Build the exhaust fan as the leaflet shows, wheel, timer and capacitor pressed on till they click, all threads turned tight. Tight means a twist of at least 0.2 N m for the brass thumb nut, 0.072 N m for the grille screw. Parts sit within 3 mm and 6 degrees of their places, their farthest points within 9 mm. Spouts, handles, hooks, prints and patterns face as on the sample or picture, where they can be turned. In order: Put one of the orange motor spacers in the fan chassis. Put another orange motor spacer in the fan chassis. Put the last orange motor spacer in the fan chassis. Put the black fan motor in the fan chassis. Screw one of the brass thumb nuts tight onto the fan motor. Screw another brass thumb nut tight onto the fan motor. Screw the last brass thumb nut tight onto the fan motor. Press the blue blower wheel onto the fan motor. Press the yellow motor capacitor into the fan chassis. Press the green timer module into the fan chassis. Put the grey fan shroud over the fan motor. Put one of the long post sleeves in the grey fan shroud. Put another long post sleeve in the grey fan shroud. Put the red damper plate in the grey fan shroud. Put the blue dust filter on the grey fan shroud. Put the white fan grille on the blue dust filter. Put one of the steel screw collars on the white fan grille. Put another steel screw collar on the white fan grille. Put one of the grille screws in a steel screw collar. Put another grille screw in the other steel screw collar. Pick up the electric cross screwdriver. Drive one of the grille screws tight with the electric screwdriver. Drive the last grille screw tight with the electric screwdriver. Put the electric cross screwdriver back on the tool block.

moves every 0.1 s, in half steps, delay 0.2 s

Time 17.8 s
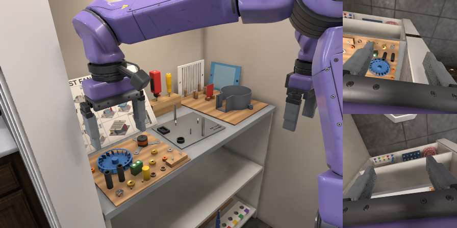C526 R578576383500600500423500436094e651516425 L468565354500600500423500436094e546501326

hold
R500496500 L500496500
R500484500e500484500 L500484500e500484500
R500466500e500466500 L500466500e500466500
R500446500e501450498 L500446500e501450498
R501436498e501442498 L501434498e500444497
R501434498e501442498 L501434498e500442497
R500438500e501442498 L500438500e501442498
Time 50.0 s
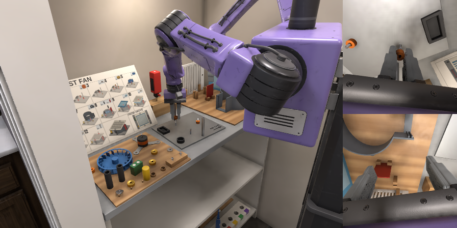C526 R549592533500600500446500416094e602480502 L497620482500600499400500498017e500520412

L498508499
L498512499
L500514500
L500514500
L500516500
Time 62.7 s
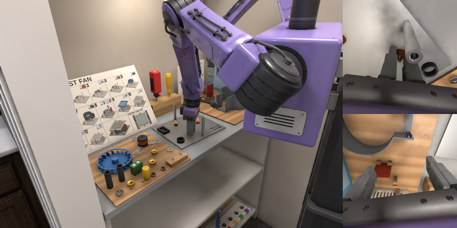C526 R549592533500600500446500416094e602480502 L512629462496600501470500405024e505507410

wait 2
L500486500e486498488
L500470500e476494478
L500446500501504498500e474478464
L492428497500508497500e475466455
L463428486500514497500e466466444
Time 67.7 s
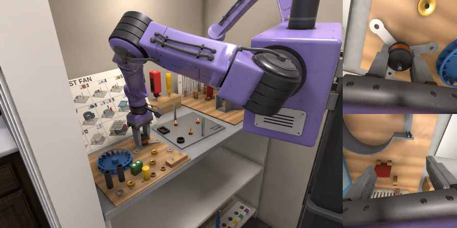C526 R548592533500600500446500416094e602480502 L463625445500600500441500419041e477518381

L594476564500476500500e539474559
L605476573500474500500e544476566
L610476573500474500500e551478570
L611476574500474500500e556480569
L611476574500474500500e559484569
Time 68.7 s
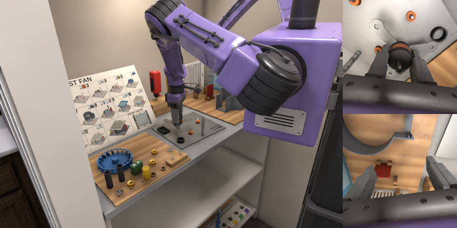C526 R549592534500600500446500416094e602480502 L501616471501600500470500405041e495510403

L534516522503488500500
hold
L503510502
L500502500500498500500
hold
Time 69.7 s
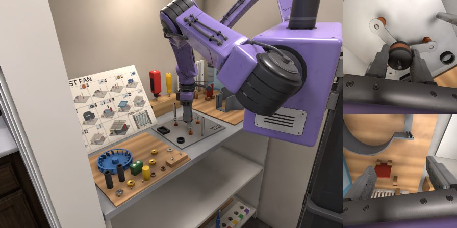C526 R549592534500600500446500416094e602480502 L510618477500600500481500402041e504511411

L500506497
L498504499
L500506497
L500510500
L501512498e496510502
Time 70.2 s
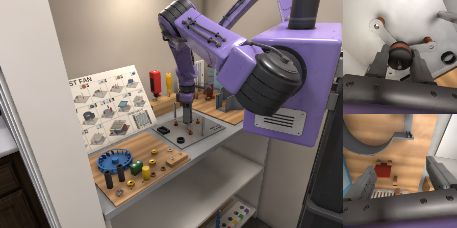C526 R549592534500600500446500416094e602480502 L510620477500600500479500402041e503512411

L498516499e492516501
L498516499e490516500
L498514499e492516501
L498514499e492516501
Le493512500
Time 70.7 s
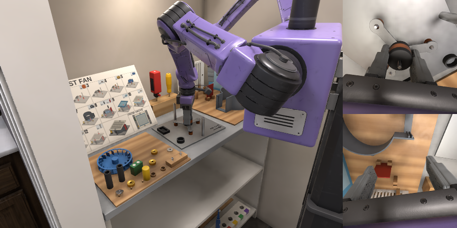C526 R549592534500600500446500416094e602480502 L510623477501600500479500402041e502515412

hold
hold
hold
L500498500
hold
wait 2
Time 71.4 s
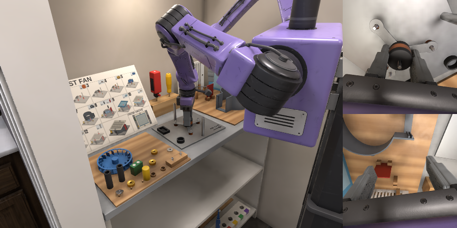C526 R549592533500600500446500416094e602480502 L510624477501600500479500402041e500517412

L498500499500500500511
hold
hold
hold
hold
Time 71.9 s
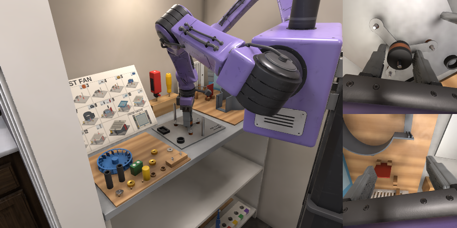C526 R549592533500600500446500416094e602480502 L510624476501600500479500402052e500517411

hold
L500488500
L500472500
L500446500
L498424496
L487412481499498502500
L472416460e481440444
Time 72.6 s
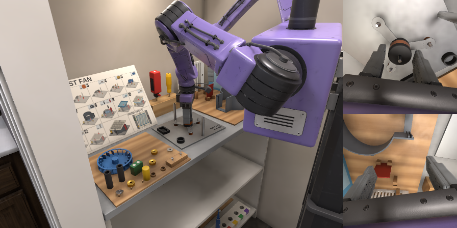C526 R549592534500600500446500416094e602480502 L510619477501600500479500402052e501514411

L453448432500496500500
L437486409500498500496
L428514395500498500500
L424526389500498500492e452484422
L424530389e454490420
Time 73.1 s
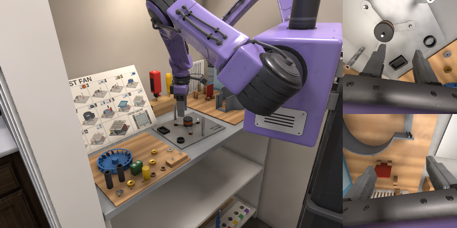C526 R549592533500600500446500416094e602480502 L502608466500600500480500402052e497503400

L425530388498498499488e455496419
L425530388e459498419
L426530391499498502496e464500423
L431528400499498502500e469502426
L441524414
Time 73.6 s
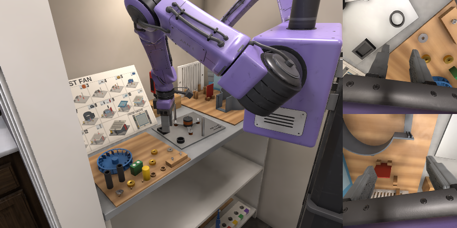C526 R549592533500600500446500416094e602480502 L487613444500600500481500402036e488501384

L456518434
L469512454
L483506473
hold
L496500495500498500500
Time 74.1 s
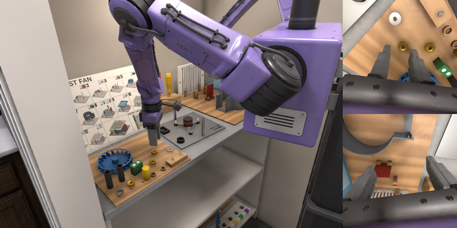C526 R549592533500600500446500416094e602480502 L477618429500600500482500402036e483501372

hold
hold
L500500500
L500508500
L500520500
L500536500
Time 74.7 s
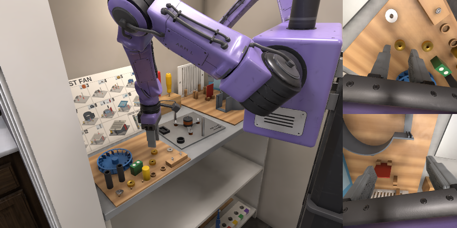C526 R549592533500600500446500416094e602480502 L476618428500600500483500401036e482501371

L498550499e488530521
L497552500
L500546500
L500532500
hold
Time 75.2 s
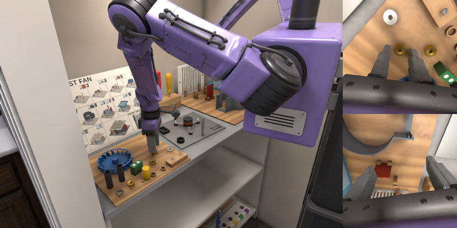C526 R549592533500600500446500416094e602480502 L476625428500600500483500401036e481505374

hold
hold
L500500500500500500464
hold
hold
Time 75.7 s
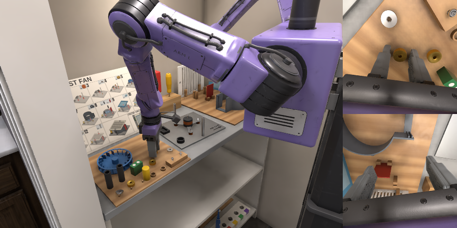C526 R549592533500600500446500416094e602480502 L476629428500600500483500401036e480508376

hold
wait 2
L500486500
L503470502500498500500
L513454516500494500500
L528446533500488500500e520470509
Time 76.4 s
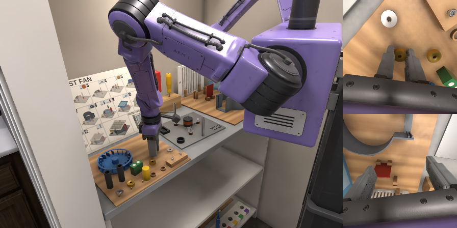C526 R549592533500600500446500416094e602480502 L476628428500600500483500401024e480508376

L550450560500482500500e529472535
L568458583500480500500e536478560
L580466601500478500500e543486577
L585468608500478500500
L587470609500478500500
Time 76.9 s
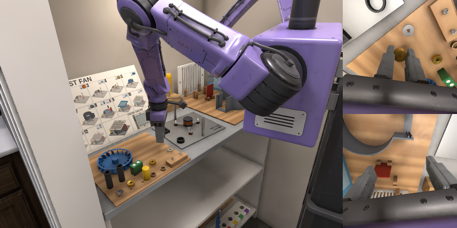C526 R549592533500600500446500416094e602480502 L484619438500600500493500400024e485502380

L588468607501478498500
L588470607501478498500e556504577
L588468607501476498500e557508572
L588470607501476498500e558514571
L587472609502476501500e559520569
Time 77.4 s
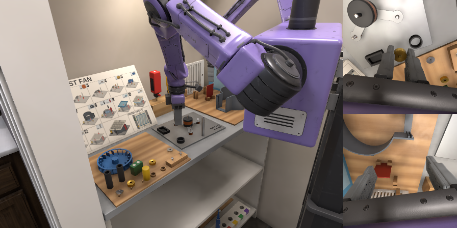C526 R549592533500600500446500416094e602480502 L501612459500600499508499400024e496500396

L587488606502476501500e547542568
L583506601502474501500e532564565
L565536581501474498500e515582558
L544558556503476500500e500586544
L522562531503482500500e495570528
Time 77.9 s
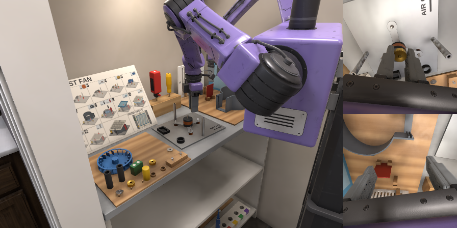C526 R549592533500600500446500416094e602480502 L518610480499600499525499403024e506507410

L510554514503488500500e490554515
L502534504e493532507
Le494514501
hold
hold
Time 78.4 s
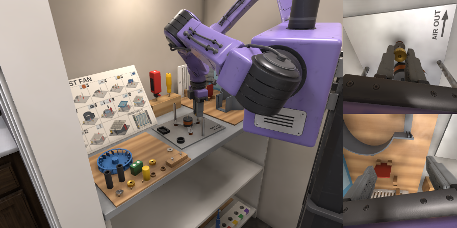C526 R549592533500600500446500416094e602480502 L522620486500600500535500406024e506520417

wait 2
L500504500
L500508500
L500514500
L498514499
L498516499
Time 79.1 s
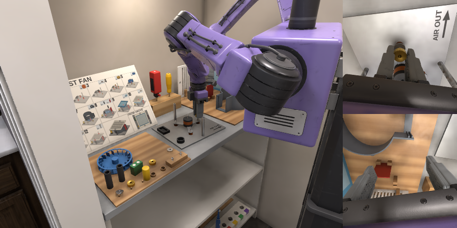C526 R549592533500600500446500416094e602480502 L522621486500600500535500406024e506521417

L500516500
L500514500
L500510500
hold
hold
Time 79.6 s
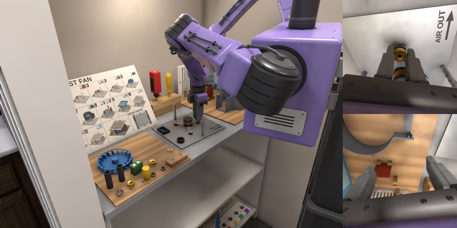C526 R549592533500600500446500416094e602480502 L522624486500600500535500406024e506523418

L500504500499544502500e475528490
L500502500499588502500
L500502500500624500500e458548483
L500502500498638499500
L500502500498644499500e469546485
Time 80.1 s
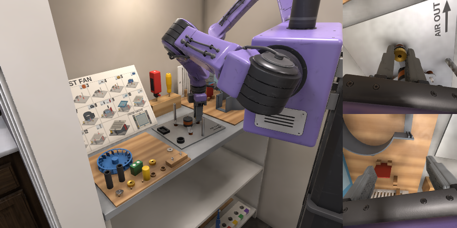C526 R549592533500600500446500416094e602480502 L522624486499600500510500400024e504525417

L500502500498646499500
L500502500498646499500e476542485
L500502500497646500500
L500502500499646502500e483544490
L500502500499646502500
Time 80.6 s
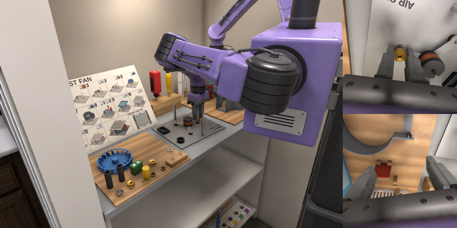C526 R549592533500600500446500416094e602480502 L522624486500600500423500436024e498533414

L500502500499646502500e485544487
L500502500497646500500
L500502500497646500500
L500502500497646500500e494534491
L500502500500646500500
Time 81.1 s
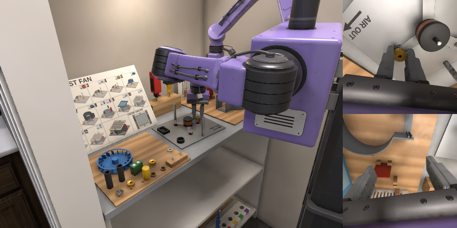C526 R549592533500600500446500416094e602480502 L522624486500600500405500530024e495541412

L500502500500646500500
L500502500500646500500
L500502500498646499500e497528493
L500502500498646499500
L500502500498646499500e499536492
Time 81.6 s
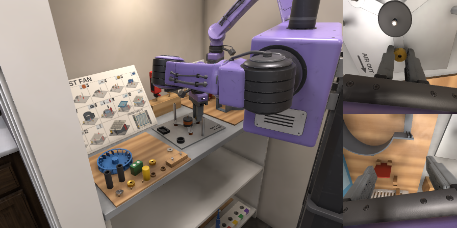C526 R549592533500600500446500416094e602480502 L522624486499600500474500596024e494546410

L500502500499646502500
L500502500499644502500e500530493
L500502500499644502500e502530494
L500502500497644500500
L500502500497646500500e505530496
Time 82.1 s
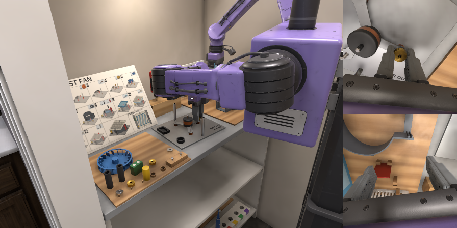C526 R549592533500600500446500416094e602480502 L522624486499600500567500574024e493552409

L500502500497646500500
L500500500497646500500e505528493
L500502500498638499510
L500500500500600500508
L500500500500558500500
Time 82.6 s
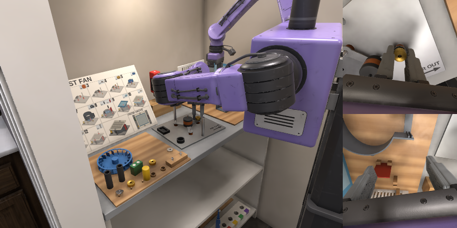C526 R549592533500600500446500416094e602480502 L522624486500600500599500484024e494557408

hold
L501500498500500500500
L501500498500458500500e500498500
L500500500500412500500
L500500500500378500500e498484503
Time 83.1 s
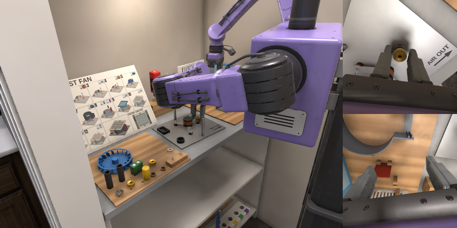C526 R549592533500600500446500416094e602480502 L522624486500600500588500453032e494559408

L500500500502362501500
L500500500502358501500e498480506
L500498500502356501500
L500500500500356500500e501480506
L500500500501354498500
